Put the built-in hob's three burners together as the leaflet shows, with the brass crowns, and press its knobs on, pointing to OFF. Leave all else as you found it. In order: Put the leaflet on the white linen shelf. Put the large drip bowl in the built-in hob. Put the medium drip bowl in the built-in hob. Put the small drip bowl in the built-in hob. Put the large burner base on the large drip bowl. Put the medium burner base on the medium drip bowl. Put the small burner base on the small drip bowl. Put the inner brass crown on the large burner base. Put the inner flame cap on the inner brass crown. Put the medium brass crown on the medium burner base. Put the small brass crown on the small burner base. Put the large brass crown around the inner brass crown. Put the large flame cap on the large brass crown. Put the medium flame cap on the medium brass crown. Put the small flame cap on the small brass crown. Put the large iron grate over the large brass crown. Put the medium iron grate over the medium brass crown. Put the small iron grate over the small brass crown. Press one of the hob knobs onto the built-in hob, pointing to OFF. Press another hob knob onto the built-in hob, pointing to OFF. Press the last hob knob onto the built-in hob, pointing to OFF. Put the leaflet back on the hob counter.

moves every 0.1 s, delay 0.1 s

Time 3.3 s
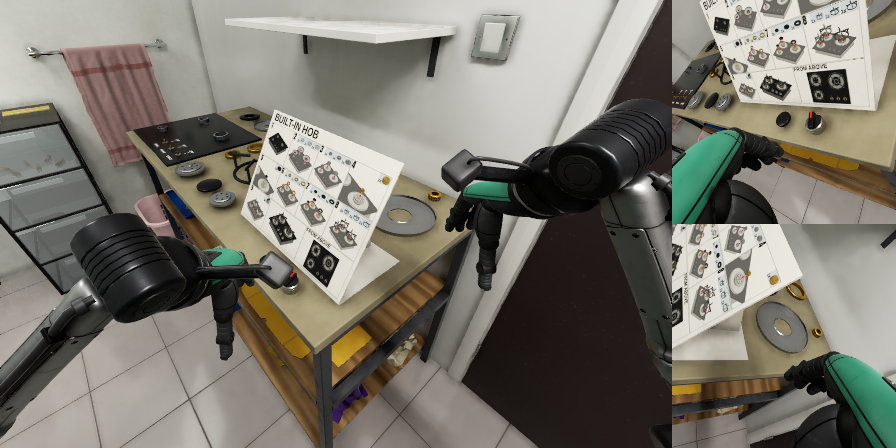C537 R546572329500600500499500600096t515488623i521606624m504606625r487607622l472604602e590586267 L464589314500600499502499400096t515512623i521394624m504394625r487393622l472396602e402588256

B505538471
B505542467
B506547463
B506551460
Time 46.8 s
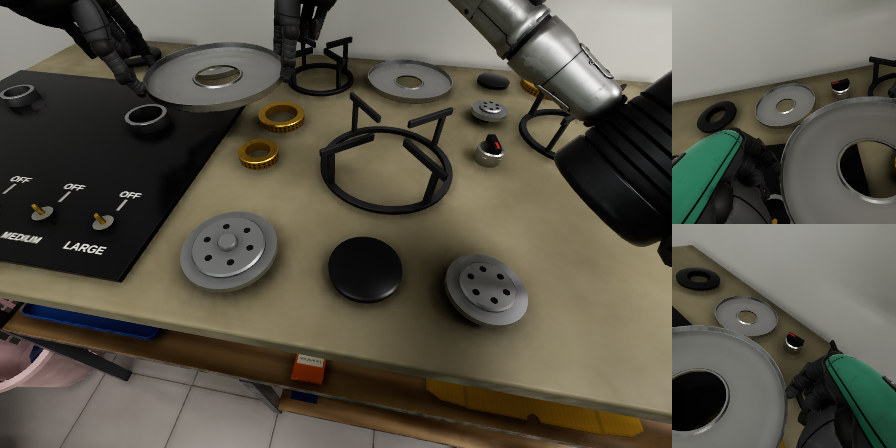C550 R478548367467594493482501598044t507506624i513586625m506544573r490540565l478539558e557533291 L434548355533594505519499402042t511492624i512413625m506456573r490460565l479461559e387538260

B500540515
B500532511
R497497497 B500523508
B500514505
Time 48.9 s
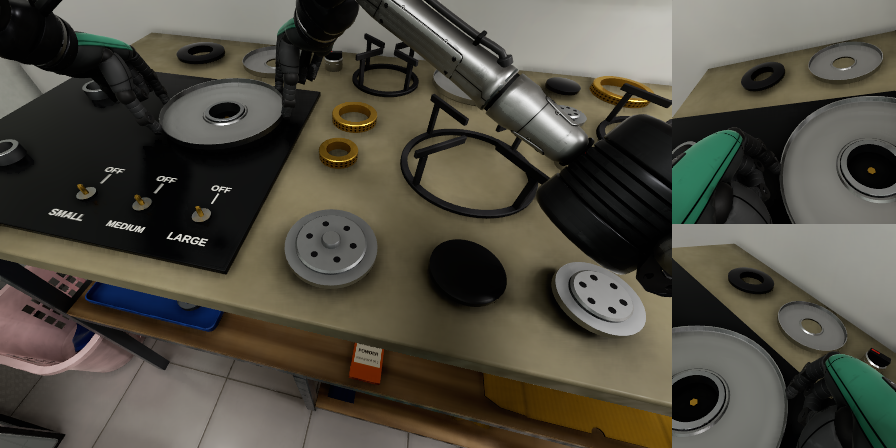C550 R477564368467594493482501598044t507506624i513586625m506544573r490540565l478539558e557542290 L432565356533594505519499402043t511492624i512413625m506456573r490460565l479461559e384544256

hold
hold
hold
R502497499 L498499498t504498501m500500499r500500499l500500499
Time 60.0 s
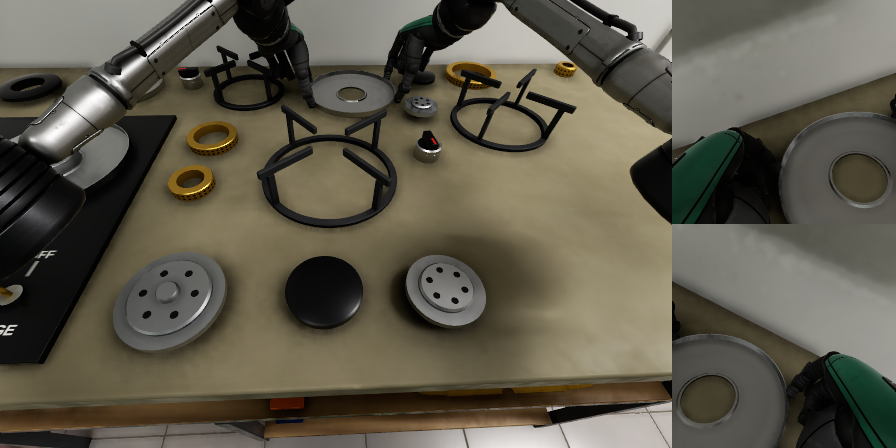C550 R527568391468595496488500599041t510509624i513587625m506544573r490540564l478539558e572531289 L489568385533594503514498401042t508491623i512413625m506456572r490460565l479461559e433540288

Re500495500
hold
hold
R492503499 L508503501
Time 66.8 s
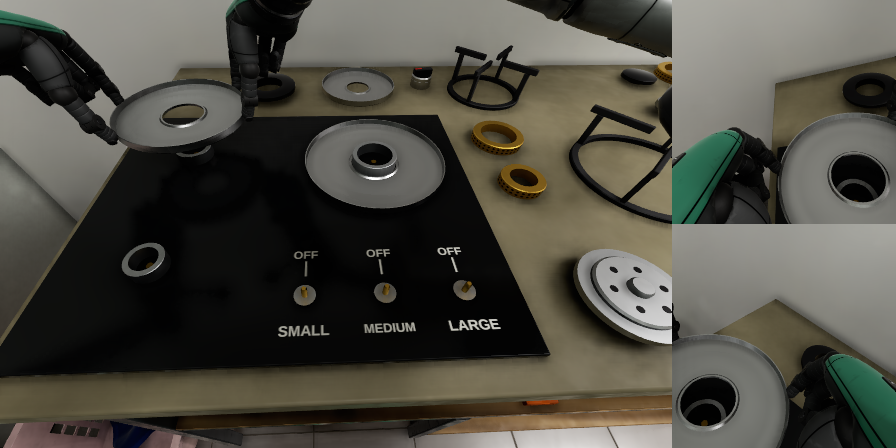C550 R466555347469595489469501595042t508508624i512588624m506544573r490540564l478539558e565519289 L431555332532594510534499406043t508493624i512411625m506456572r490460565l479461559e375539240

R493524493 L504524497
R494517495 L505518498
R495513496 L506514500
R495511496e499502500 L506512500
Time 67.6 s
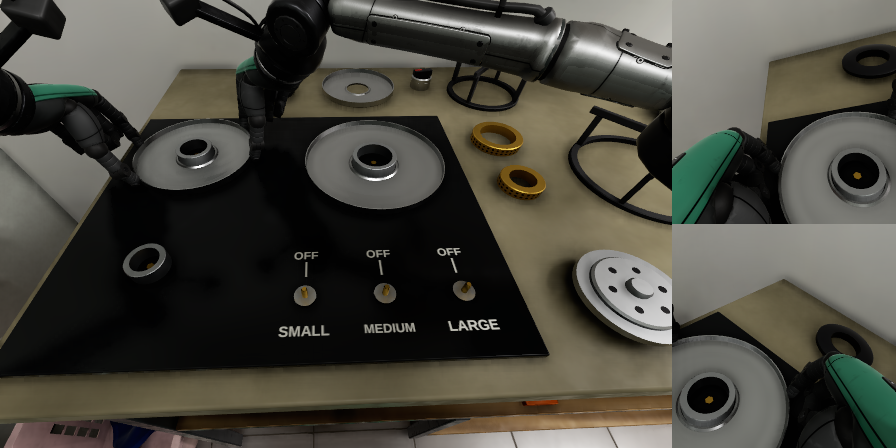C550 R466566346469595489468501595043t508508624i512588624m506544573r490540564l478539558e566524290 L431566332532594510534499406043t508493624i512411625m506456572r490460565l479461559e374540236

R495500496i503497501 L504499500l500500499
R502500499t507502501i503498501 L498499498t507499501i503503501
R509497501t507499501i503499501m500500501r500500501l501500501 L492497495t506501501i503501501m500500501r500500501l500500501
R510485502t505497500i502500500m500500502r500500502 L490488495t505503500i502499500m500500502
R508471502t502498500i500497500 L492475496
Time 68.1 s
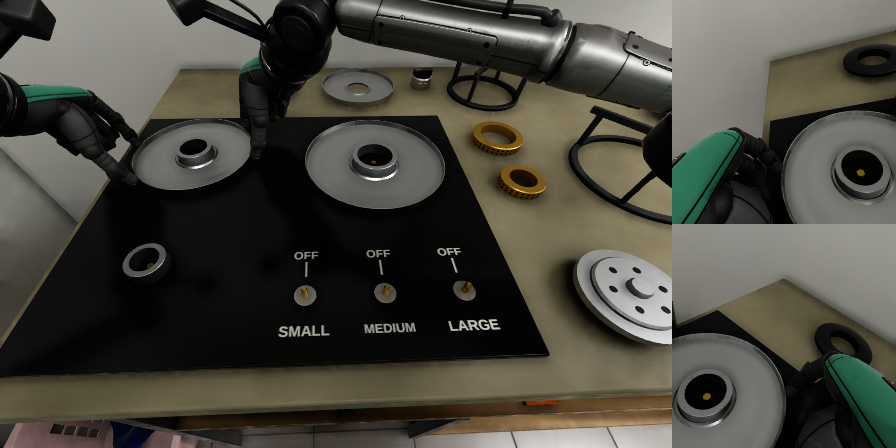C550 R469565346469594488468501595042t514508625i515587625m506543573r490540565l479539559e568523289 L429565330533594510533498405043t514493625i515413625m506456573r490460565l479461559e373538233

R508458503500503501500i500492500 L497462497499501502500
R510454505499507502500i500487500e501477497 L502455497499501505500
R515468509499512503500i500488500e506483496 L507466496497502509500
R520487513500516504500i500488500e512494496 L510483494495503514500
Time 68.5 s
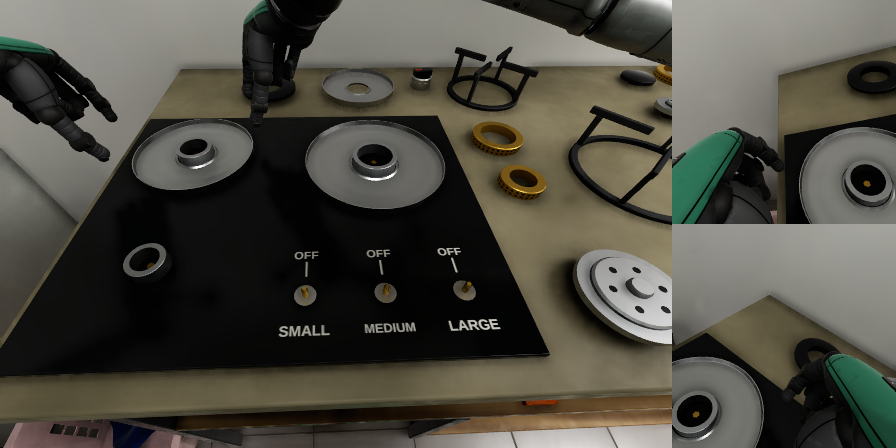C550 R472548348466594490474501597039t515506624i515577625m506544575r490540566l479539559e570516288 L428549329528596509532499405047t515495624i515411625m506456574r490460566l479461560e375537240

R522497515500518504500t500502500i500499500e513498496 L512494494494504516500
R523499514500519504500t500503500i500501500m500500499r500500499e513499496 L512498494495504515500
R522499513500519505500t500504500i500496500m500500499r499500500e512498496 L509499494496503512500
R522501514500518505500t500509500i500495500m499500500 L506499495498502509500
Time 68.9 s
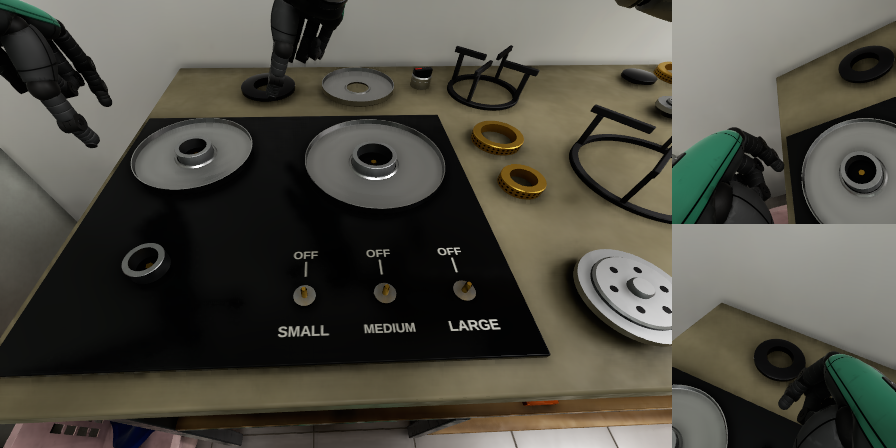C550 R481546355458591501501500600035t515508624i515573625m506544574r490540566l479539559e575515286 L432547326507600500527498404047t515496624i515411625m506456574r490460566l479461560e380537251

R521500514501518504500t500513500i500495500m500500501 L503499498499501505500
R521501513501519504500t500513500i500497500 L502500499499500502500
R521500513501519504500t500512500
R522500514502518504500t500500499i500497500m500500499
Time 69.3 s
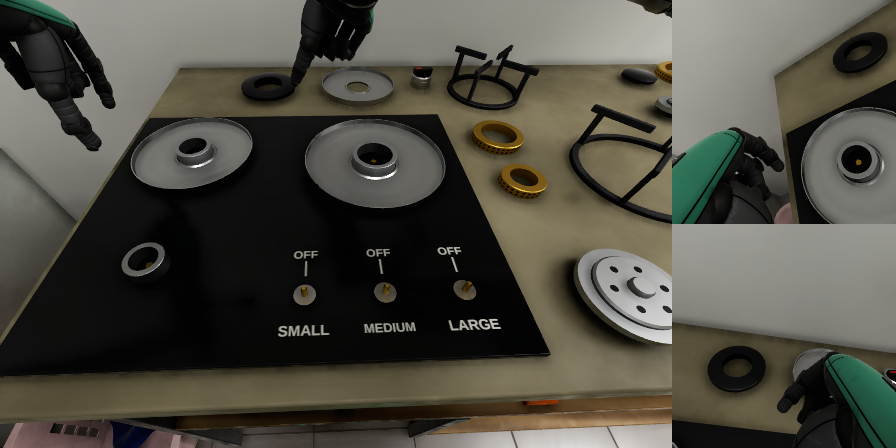C550 R491546361454588514528500596018t515522625i515567626m506543575r490540566l479539559e578515285 L433547325500600498526498403047t515496624i515411625m506456574r490460566l479461560e381537253

R522500514502518504500t500499500r500500499l500500499
R521501513502518504500t500504500i500499500m499500500r501500500l500500501e502498499
R520500513503518504500t500503500i500499499m499500500l500500499e500497499 Le499497499
R519500513503517503500t500502500i500501500m500500501r500500501l500500501
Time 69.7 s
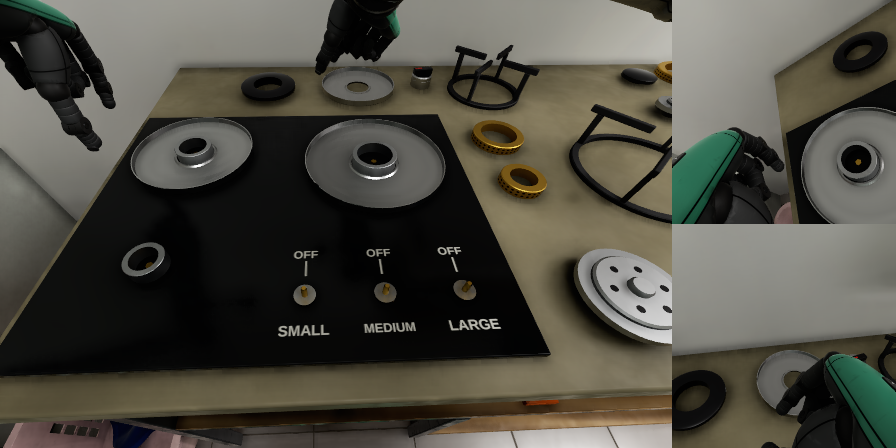C550 R500547368454584529553500585014t515525624i516565626m506543574r490540566l479539559e580515284 L433546325500600498526498403047t515496624i515411625m506456574r490460566l479461560e381537253

R516499510502514502500t500501500i500499500
R512500507502510502500m500500499r500500499l501500500
R506500504501506501500t500502500i499500500m500501500r500501500
Rm500501500
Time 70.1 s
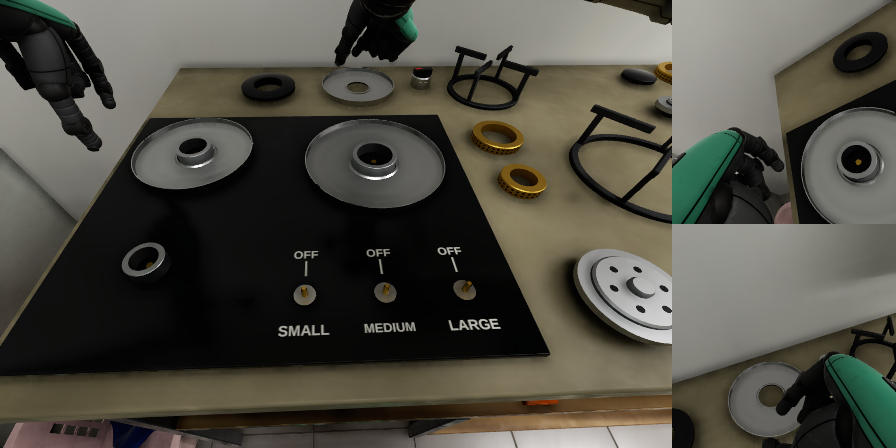C550 R506546372457581540568499574012t515526624i516564625m506543574r490540566l479539560e579516285 L433547325500600498526498403047t515496624i515411625m506456574r490460566l479461560e381537252

Rm500500501
Rt500501500
R499501500
R495508506
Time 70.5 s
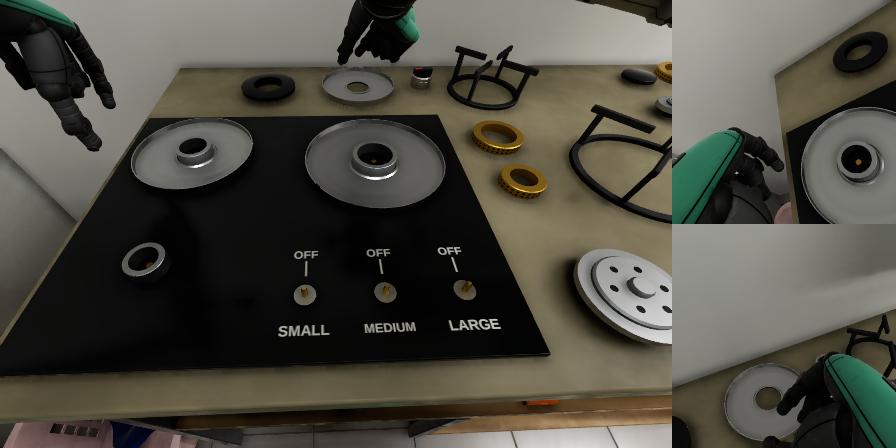C550 R506547372458581540568499573011t516528624i515565625m506544575r490541566l479539559e579516285 L433547325500600498526498403047t515496624i515411625m506456574r490460566l479461560e381537252

R490517513
R485528519
R483535521500501499500e473513509
R488536515
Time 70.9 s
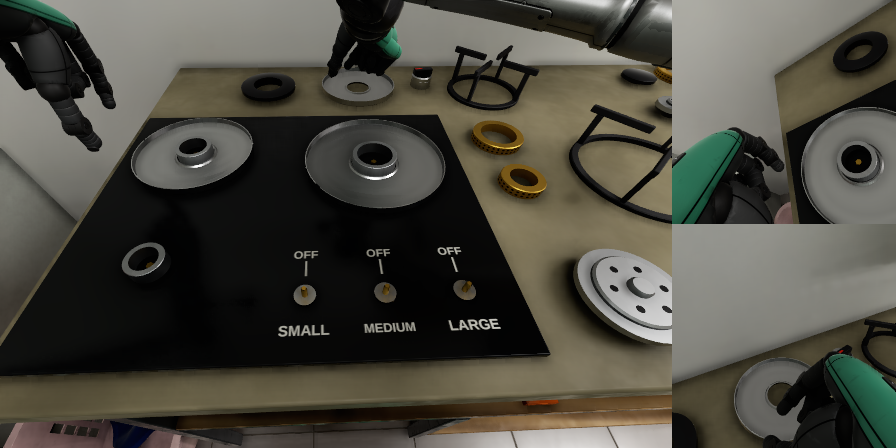C550 R501558380459582540568499573011t516528624i515565625m506544575r490541566l479539559e570521288 L433547325500600498526498403047t515496624i515411625m506456574r490460566l479461560e381537252

R494531506500500500500
R496521497
R492510491
R488503486
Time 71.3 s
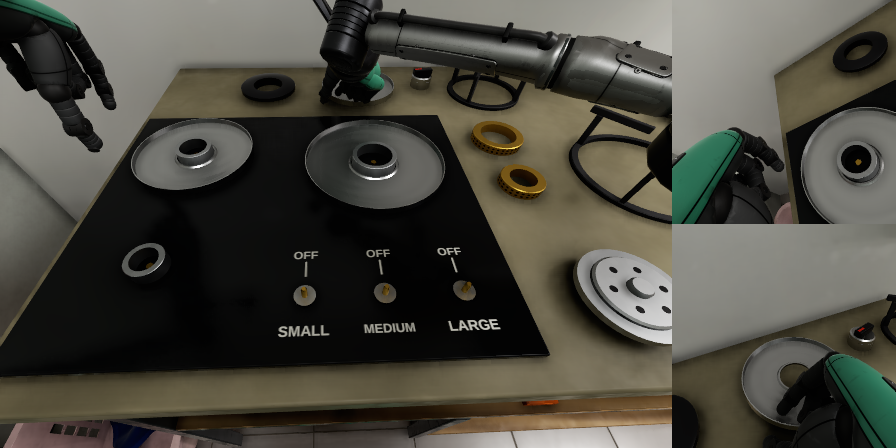C550 R498567380459582540568499573011t516528624i515565626m506544575r490541566l479539559e568525289 L433547325500600498526498403047t515496624i515411625m506456574r490460566l479461560e380537252

R485502484
R484502483
R485502485e495497501
R490502490i500496499
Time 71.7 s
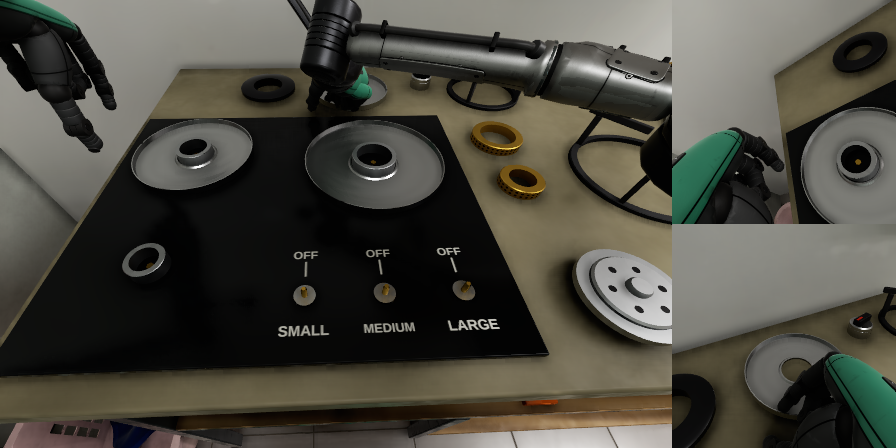C550 R492567374459582541569498573013t516528624i515568626m506544575r490541566l479539559e566524290 L433547325500600498526498403047t515496624i515411625m506456574r490460566l479461560e380537252

Ri500495499
hold
Ri500496499
hold
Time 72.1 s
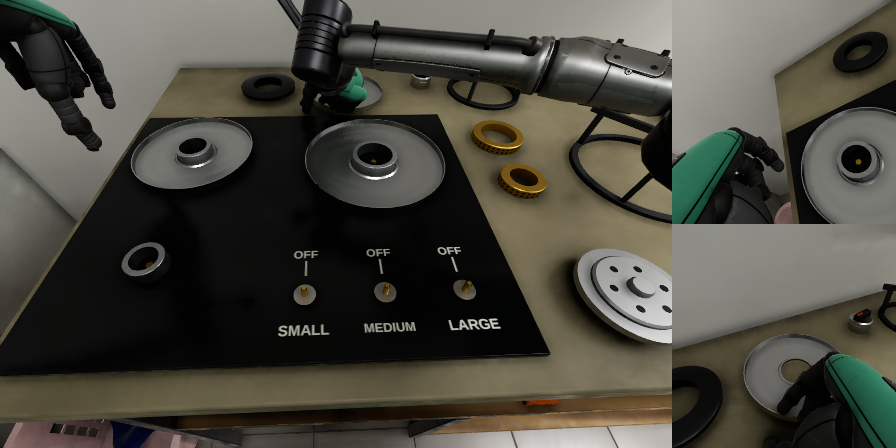C550 R491567373459582540569499573011t516528624i515566625m506544575r490541566l479539559e566524290 L433547325500600498526498403047t515496624i515411625m506456574r490460566l479461560e380537252

R500495500
R502485502
R503470503
R502459501i500501501e500481497
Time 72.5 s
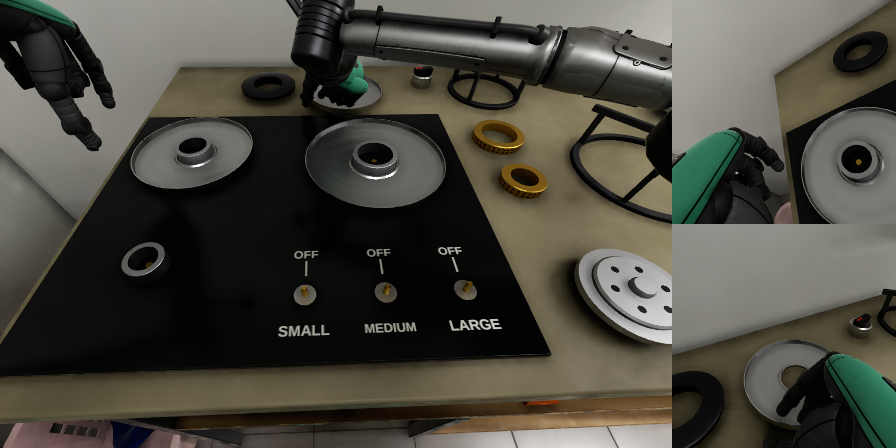C550 R492561373459582540568499573010t516528624i515563625m506543575r490541566l479539559e566522289 L433547325501600498526498403047t515496624i515411625m506456574r490460566l479461560e381536252

R500458499i500502501
R500466499
R500481500
R500492500
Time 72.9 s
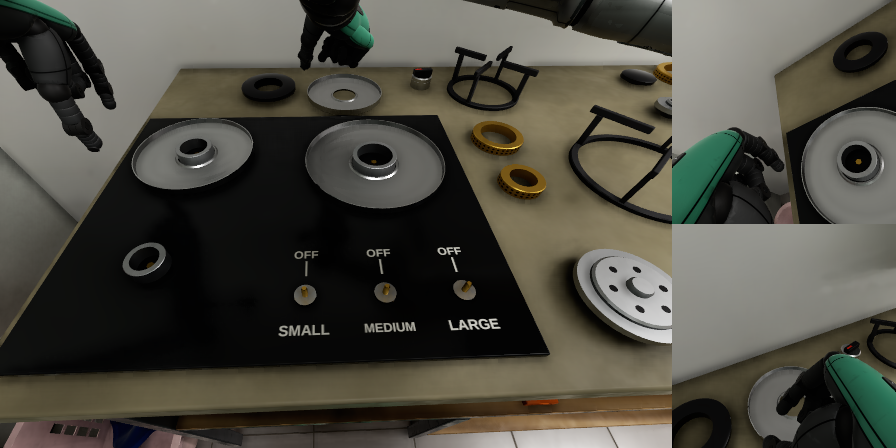C550 R492547373459582540569499573011t516528624i515565626m506543575r490541566l479539559e566516289 L433547325501600498526498403047t515496624i515411625m506456574r490460566l479461560e381537252

hold
hold
R505499503499496499500t500497500i500504500 L507499508501501499500t500495500i500505500
R511499506498492498500t500491500i500509500 L515500518501502497500t500498500i500504500m500500499
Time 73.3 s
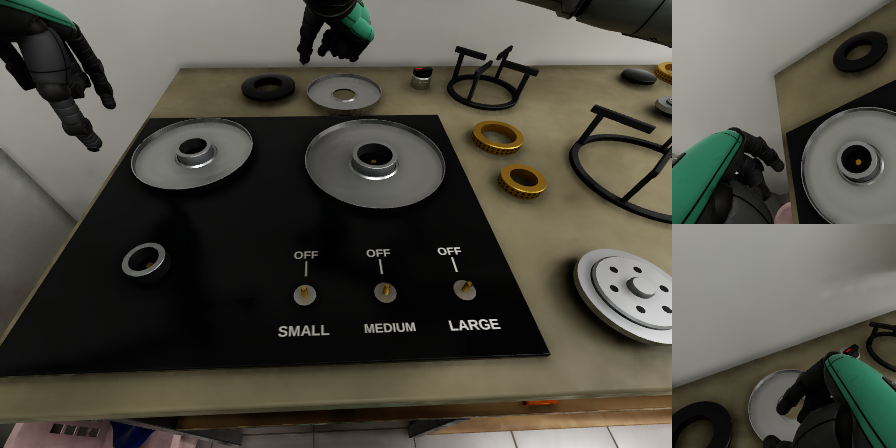C550 R492547374459582538567499574012t516528624i515566626m506544575r490541566l479539559e566516289 L434547326501600499525499403045t515495624i515412625m506456574r490460566l479461560e381537254

R519499510498488497500t500486500i500514500 L525500529501503495500t500497500m500501500
R523499512497484496500t500484500i500515500 L531500536502504494500t500498500i500503500m500500499
R525499513497482495500e518501496 L534499539502504494500i500501500m500500501
R524498513497482495500e514499496 L534499539502504494500
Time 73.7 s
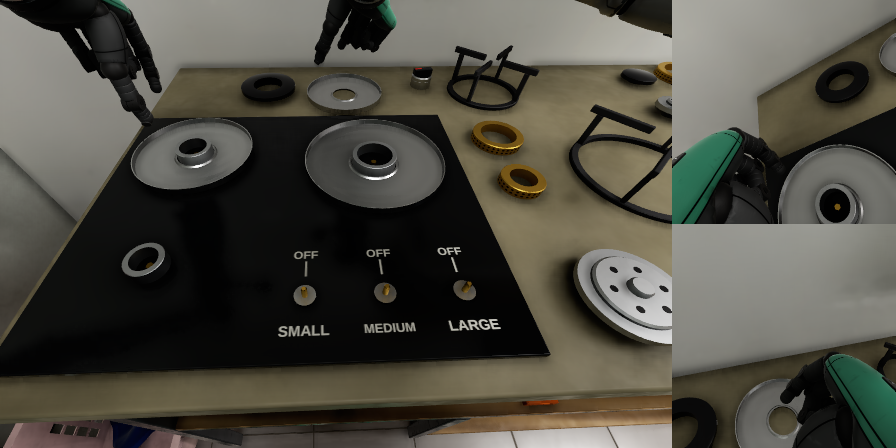C550 R501547378457587525549499587036t515511625i515582626m506544575r490541566l479539559e573517287 L446547340509600500520498402040t515491624i515416625m506457574r490460566l479461560e391539265

R524497512498483495500 L534499540502505494500
R524498512498482495500 L535499541502505493500
R524499513498482495500 L535500541502504493500
R524499513499482494500 L535500541502504493500
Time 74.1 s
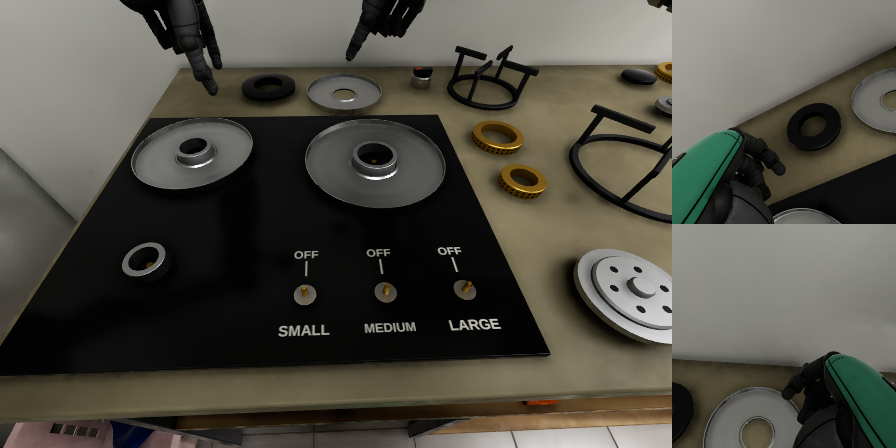C550 R512546383459591511525500597039t515509624i516584626m506544575r490541566l479539559e577518286 L462547358519598500513497401040t515491624i515416625m506456575r490460566l479461560e405539277

R522498512500482494500 L534499541503504493500e534493519
R521498511500483495500 L534499540503504493500
R518499509500487496500 L533499539502504493500
R513499507501490497500 L532500537502504494500
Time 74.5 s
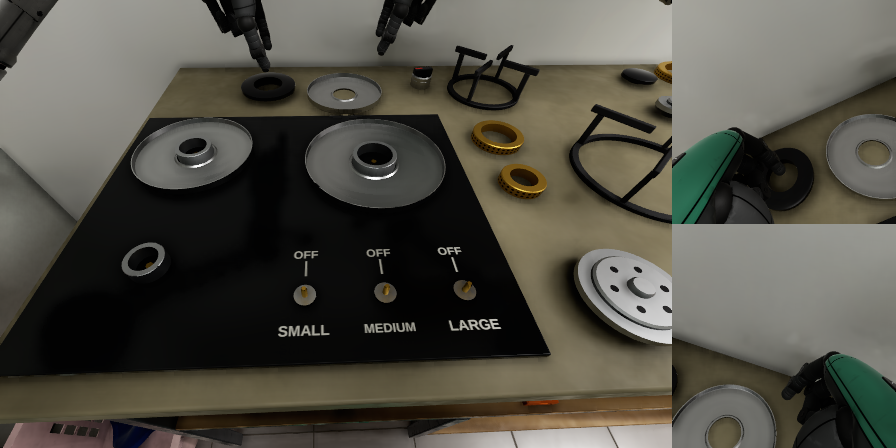C550 R521546387464593501502500600039t515509624i516584626m506544575r490541566l479539559e574520287 L477547375528596500506498400040t515491624i515416625m506456575r490460566l479461560e422535285

R506499503501494498500 L526499531502503495500
L518498522501502496500
L509498511501500497500
R500499500
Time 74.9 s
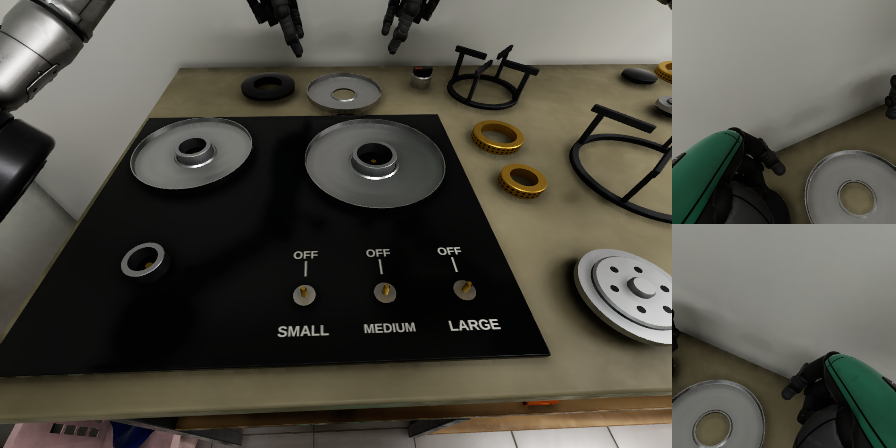C550 R523546388466594499497500600039t515509624i516584626m506544575r490541566l479539559e573520287 L485547385534594499502498400040t515491624i515416625m506456575r490460566l479461560e435530288

R500499500 L499500501
hold
hold
hold
hold
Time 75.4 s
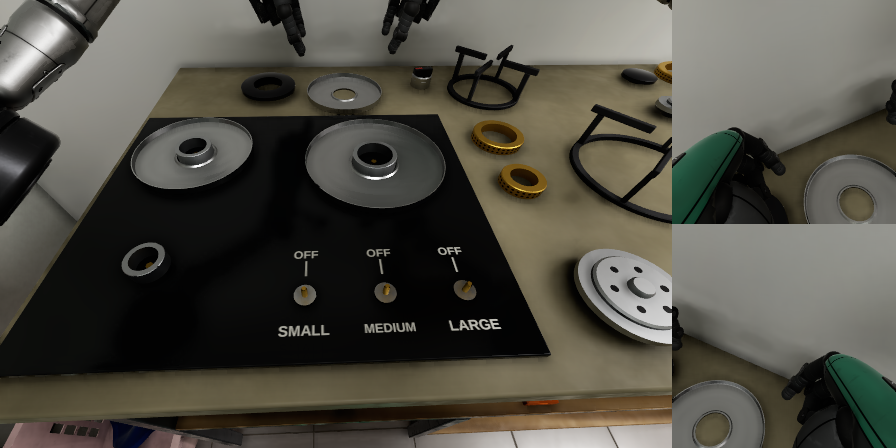C550 R523546388466594499497499600039t515509624i516584626m506544575r490541566l479539559e573520288 L485547385534594500503499400040t515491624i515416625m506456575r490460566l479461560e435530288

hold
R500499499 L500499499
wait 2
R500499500
hold
R500505500 L500505500
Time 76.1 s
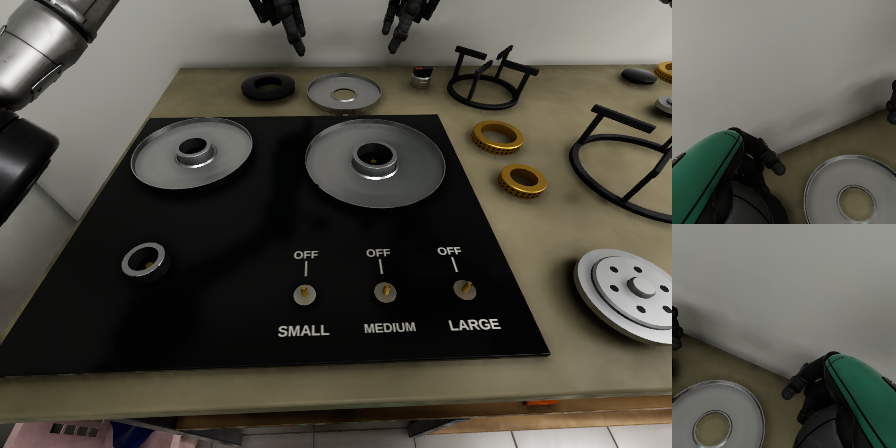C550 R523546388466594499497499600039t515509624i516584626m506544575r490541566l479539559e573520287 L485547385534594500503499400040t515491624i515416625m506456575r490460566l479461560e435530288

R501516499500501500500 L500515500
R501529500 L499528501500501501500
R501539501499501499500e506514499 L499538502
R501540501e505514499 L500540502
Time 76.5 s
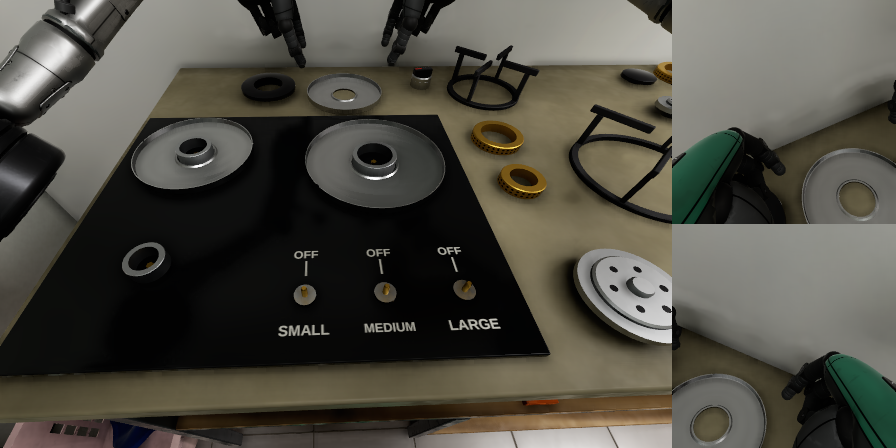C550 R523555388466594500498500600039t515509624i516584626m506544575r490541566l479539559e575524287 L485555385534594500502499400040t515491624i515416625m506456575r490460566l479461560e433536288

R501535500e505514499 L500535501
R498525499 L502525500
R493513499 L507513500
R488505499 L511504499
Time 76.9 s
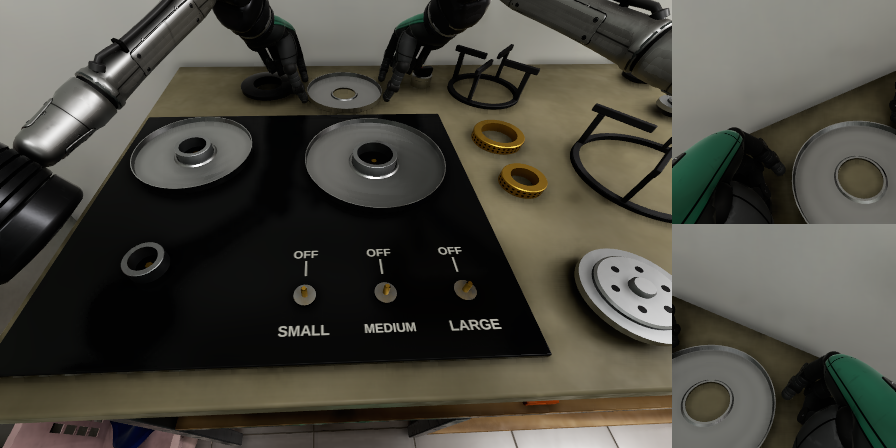C550 R523568388467594499498500600039t515509624i515584626m506544575r490541566l479539559e576529287 L486568386534594500502499400040t515491624i515416625m506456575r490460566l479461560e433541287

R486502499 L514504500
R488502500 L513505501
L511505500t503499501i501501501
Lt504498501
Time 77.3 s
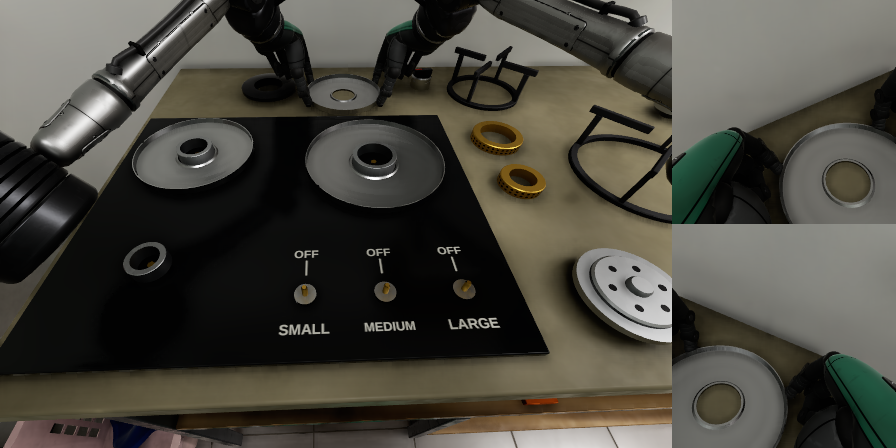C550 R520568389468595499499500600041t511508624i513586625m506544575r490541566l479539559e574529289 L489568386533594500503499400041t509492623i513414625m506456575r490460566l479461560e436541288

R493503499t505501501 Lt506498501i503503501
Rt506502501i503498500 L508506500500501499500t509498501i503503500
Rt507502500i503497500 Lt507498501m500500499r500500499l500500499
Rt505502500i503498500m500500499r500500499 Li502502500m500500498
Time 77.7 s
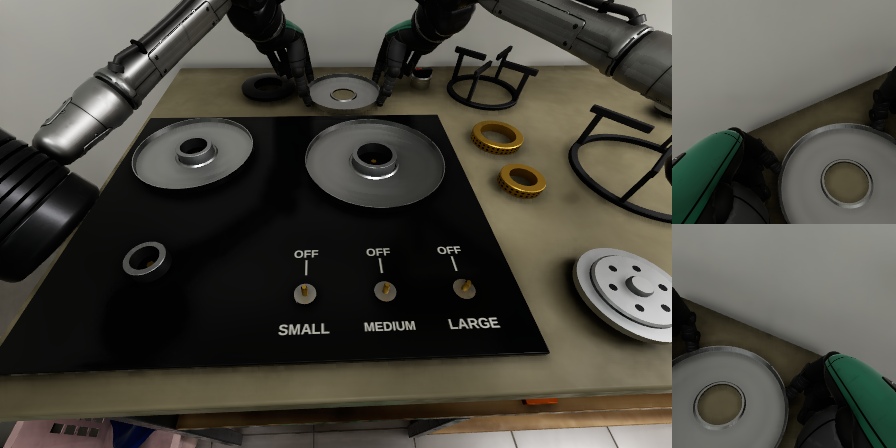C550 R520568389468595499499500600041t511509624i513586625m506544575r490541566l479539559e574529289 L489568386533594499503498400042t509492623i513413625m506456575r490460566l479461560e436541288

Rt504502500i502498500l500500499 Li502502501e497498500
Rm500500498 Le494492500
Rr500500499 L507505500e493490500
Le494490500
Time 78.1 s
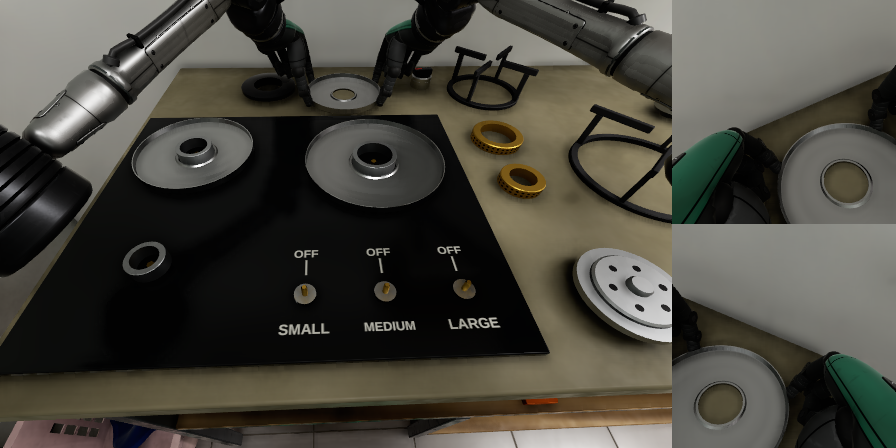C550 R520568388468595499499501600041t511509624i513587625m506544573r490541565l479539559e574529289 L489568386533594499502498400042t508492623i513412625m506456573r490460565l479461559e434537288

R493503500 Le495489500
Le495488500
Le496488500
hold
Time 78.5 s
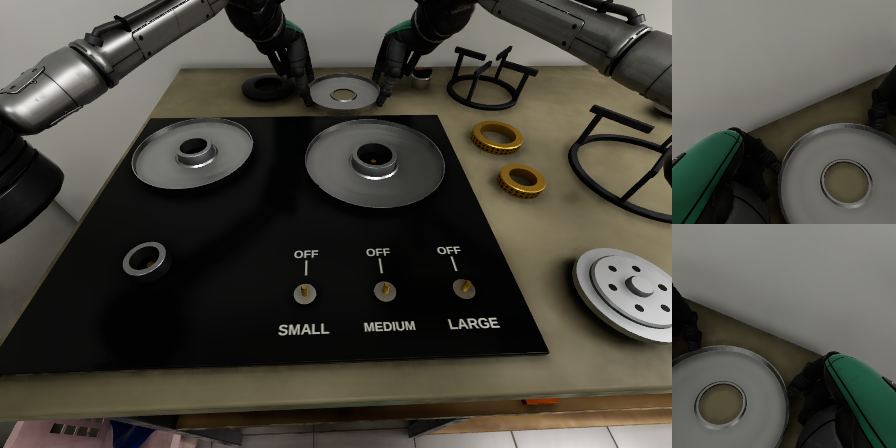C550 R520568388468595499499501600041t511509624i513587625m506544573r490540565l479539558e574529289 L489568386533594499502498400042t508492624i513412625m506456573r490460565l479461559e432531288

L507504500
hold
hold
R493500500 L507502500
R493497500 L507499500
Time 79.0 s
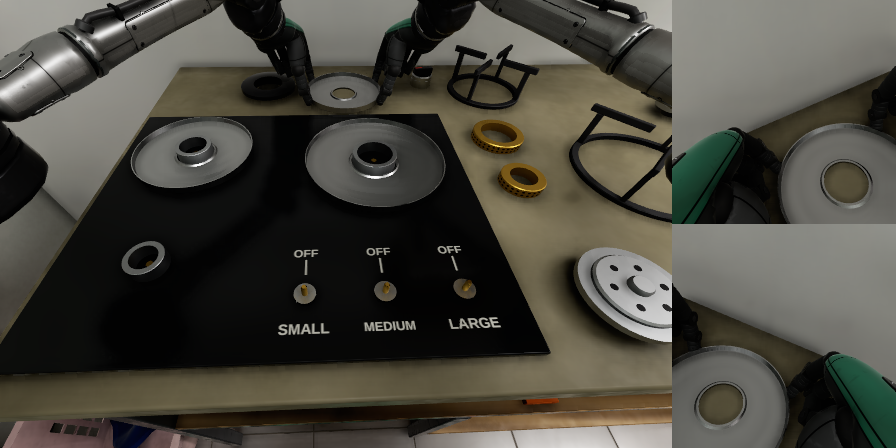C550 R520568388468595499499501600042t511508624i513587625m506544573r490540565l479539558e574528288 L489568386533594499502498400043t508492624i513412625m506456573r490460565l479461559e432530288

R493494499 L507496499
R494489498 L507491499
R494480498 L506480498
R493472497 L506470497
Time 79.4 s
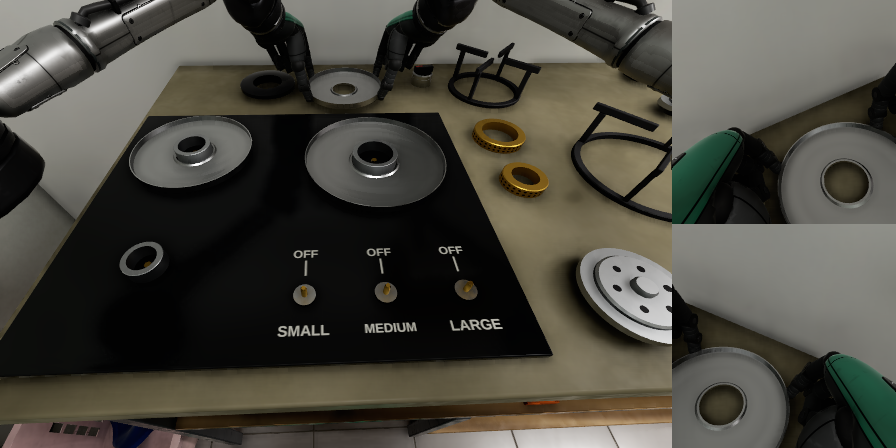C551 R520562388468595499499500600041t510509624i513587624m506544573r490540565l479539558e574527288 L489563386533594499503498400043t508492624i513412625m506456573r490460565l479461559e432528287

R491464496 L504464496501500499500
R488462494500498501500e492481500 L501462493
R479468488500496501500 L492467486500499499500
R470477482500495500500 L483476478500497499500e466489491
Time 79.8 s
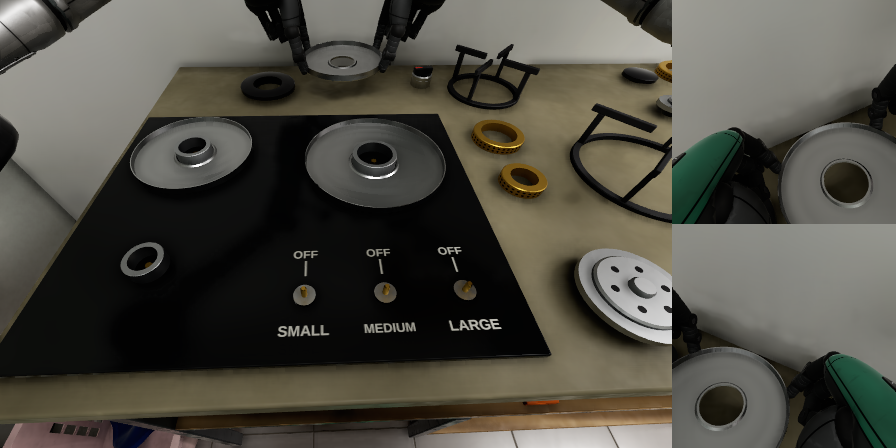C550 R517550386467594499498500600041t510509624i513587624m506544573r490540565l479539558e572520288 L486551384533594500504499400043t508492624i512412625m506456573r490460565l479461559e428523286

R463488477500494500500 L477488473500496499500
R461494476500494501500 L474495471500496499500
R461498475500494501500 L474498471500497499500
R461499475500494501500 L474498471499497499500
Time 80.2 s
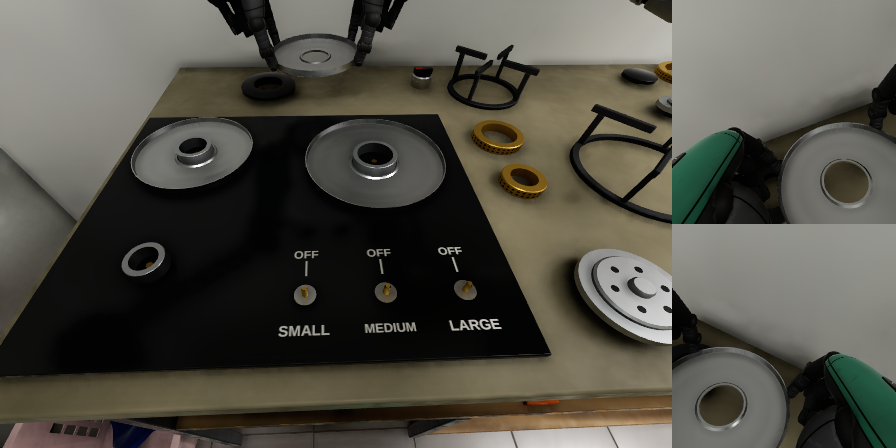C550 R504547378468595497491500600041t510509624i512587624m506544573r490540565l479539558e572519288 L473548373533594503512499401043t508492624i512412625m506456573r490460565l479461559e410522280

R461499475500494501500e494496501 L474498471499496499500
R461499475499494500500 L474498471500496499500
R461498474499494500500 L474499471500497500500e470501476
R460498474500494501500 L473499471499497500500e471499473
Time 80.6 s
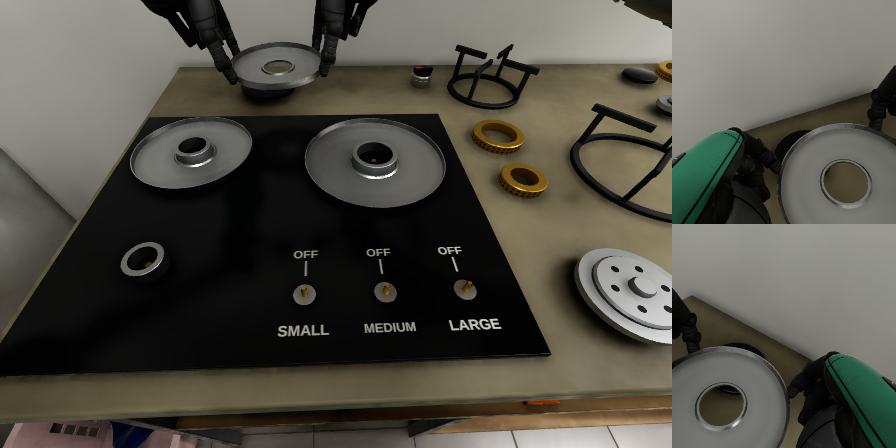C550 R490547368468595494484500599041t510509624i512587624m506544573r490540565l479539558e569518288 L460548361533594506519499402043t508492624i512412625m506456573r490460565l479461559e395524270

R461499474500493501500 L474498471499496499500
R462499475500494501500 L475498471500496499500
R466499478500495501500 L479499476500497499500
R473499482500496501500 L485499482
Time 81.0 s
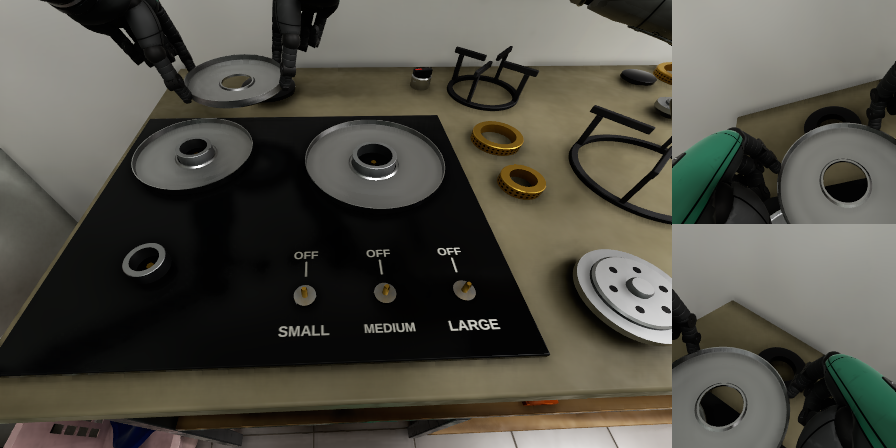C550 R476548360468595493477500597041t509509624i512587624m506544573r490540565l479539558e565517289 L447548350533594508526499403043t508492624i512411625m506456573r490460565l479461559e384525258

R483499488499497501500 L494499489499500500500
hold
R494498497
hold
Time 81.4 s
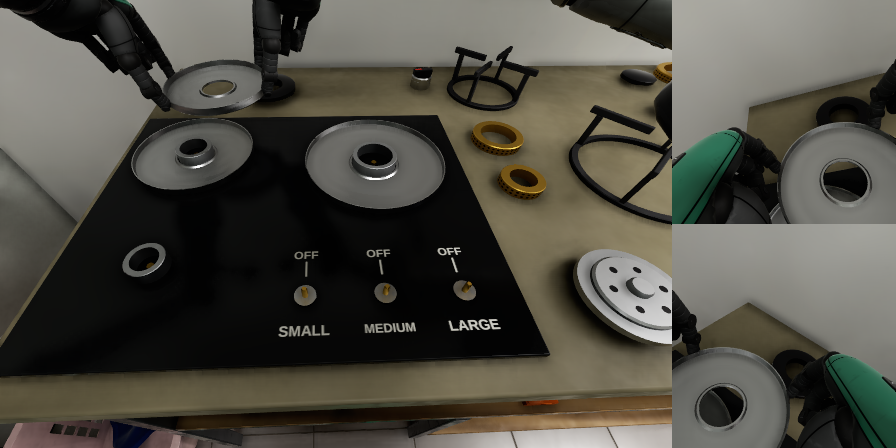C550 R473548358468595491476501597042t509509624i512587624m506544573r490540565l479539558e563517289 L444548347532594507527498404043t509492624i512411625m506456573r490460565l479461559e382525255

hold
B500499500
B497492500
B492480500
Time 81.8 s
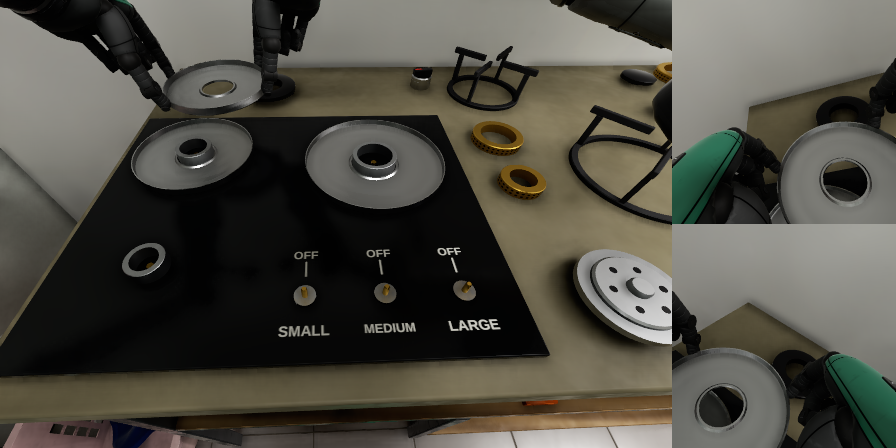C550 R473548358469595491476501597042t509509624i512587624m506544573r490540565l479539558e564517289 L444548347532594507527498404043t509492624i512411625m506456573r490460565l479461559e383525255

B487467500
B484457500
B482452500
B483454500
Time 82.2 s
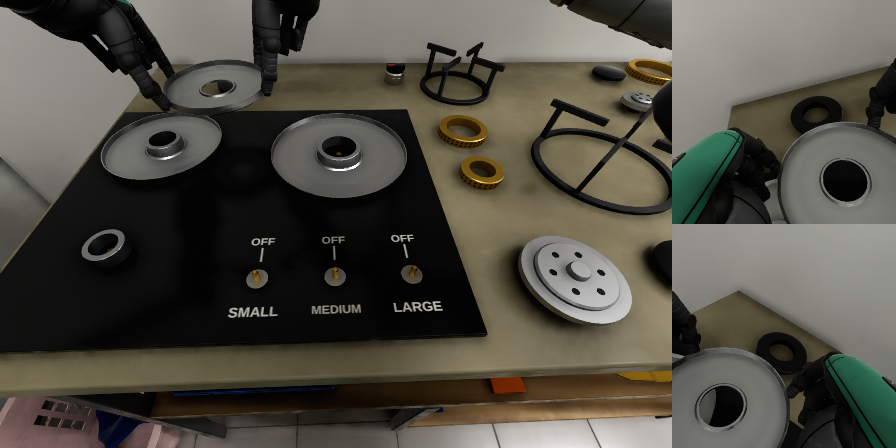C550 R473548358468594491476501597042t509509624i512587624m506544573r490540565l479539558e563518289 L444548347532594507527498404043t509492624i512411625m506456573r490460565l479461559e382525256

B485461500
B489471500
B494484500
B497494504
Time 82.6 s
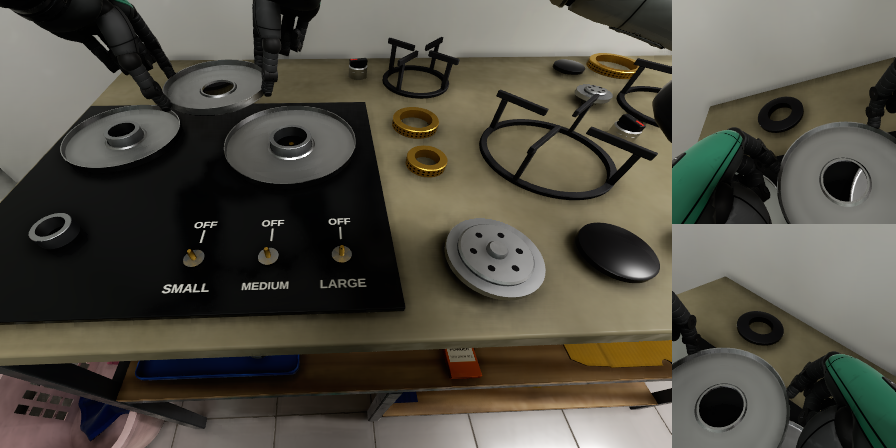C550 R473548358468594492476500597042t509508624i512587624m506544573r490540565l479539558e562518290 L444548347531595507527498404043t509492624i512411625m506456573r490460565l479461559e381525256

B496495515
B493489530
B489482545
B485476556
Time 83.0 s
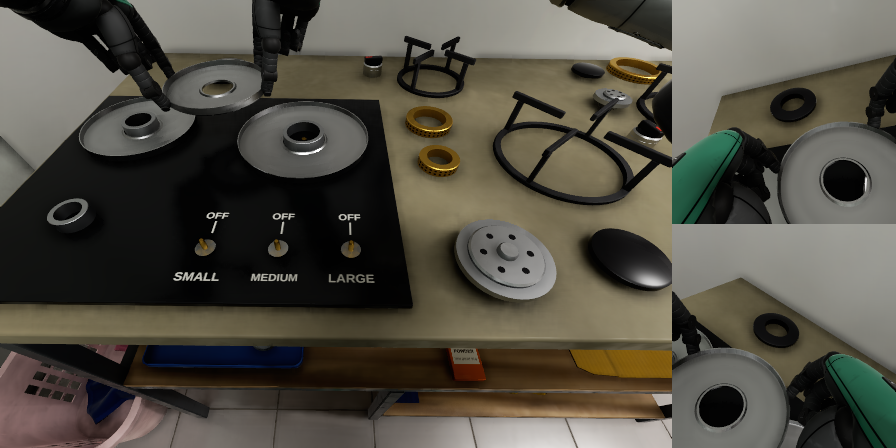C550 R473548358469594491476501597042t509508624i512587624m506544573r490540565l479539558e564517289 L444548347532594507527498404043t509492624i512411625m506456573r490460565l479461559e383525255

B483472565
B483470570
B483470573
B483471571
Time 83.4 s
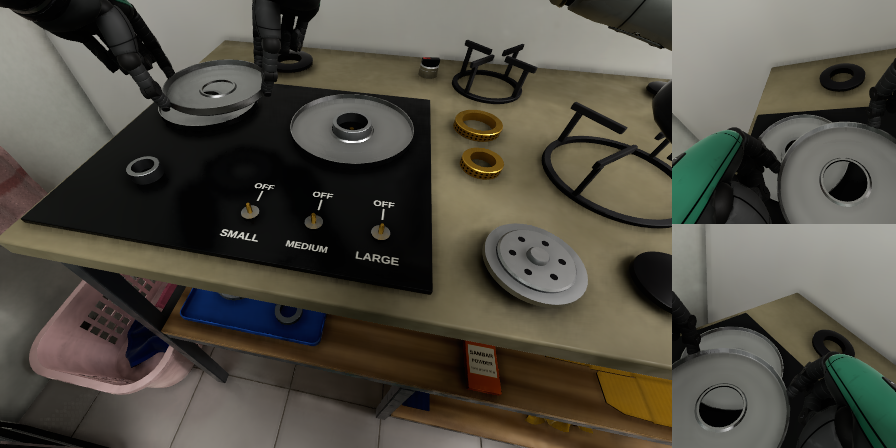C550 R473548358468594491476501597042t509508624i512587624m506544573r490540565l479539558e563518289 L444548347532594507527498404043t509492624i512411625m506456573r490460565l479461559e382525256

B484474565
B486477557
B488482546
B492487532
